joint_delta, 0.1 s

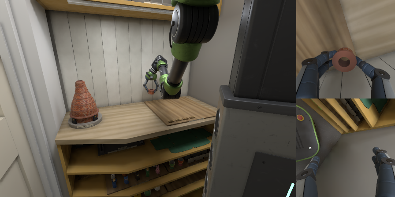R joints -25 -26 122 11 -105 26, 310 -108 738, 45 8 -89, 89 -4 45, 126, tips 0 -75 146, 12 74 147, -12 74 147. L joints 28 34 85 -41 -106 -116, 553 552 949, 0 0 -100, -32 95 0, 37, tips 0 26 144, 12 -28 146, -12 -28 146. Torso joints 585. Base. Camera -437 160 1239, 87 37 -32, 39 -92 0

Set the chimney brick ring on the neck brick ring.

Ri500500500m500500500 L560483578506486416485t500478491i500521494m500521494 B500500500
